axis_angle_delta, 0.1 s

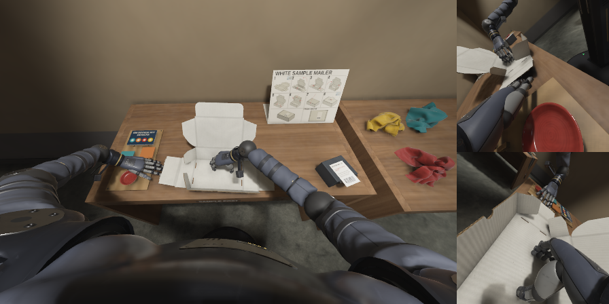R 455 85 17, 2 0 -100, 1 100 0, 72, tips 19 4 125, 21 90 125, 4 91 125, -12 91 121, -28 93 108. L 384 483 -15, 1 -8 -100, -13 99 -8, 33, tips 56 -104 75, 27 -144 97, 3 -159 95, -18 -144 97, -39 -121 87. Base. Head 8 57. Camera 116 8 721, 54 8 -84, 14 -99 0

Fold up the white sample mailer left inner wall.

right position: -0.5 -0.5 -2.1; rotation: -0.85 0.53 0.00 2.0; gripper: 7.7; thumb: 0.1 0.1 0.0; index: 0.1 0.1 0.1; middle: -0.1 1.2 0.1; ring: 0.0 0.0 0.0; little: 0.0 0.0 0.0
left position: 0.2 -0.1 0.0; rotation: -0.04 0.99 -0.15 0.3; gripper: 3.3; thumb: 0.0 0.0 0.0; index: 0.0 0.1 0.1; middle: 0.0 -0.1 -0.3; little: 0.0 -0.2 -0.3
base: 0.0 0.0 0.0
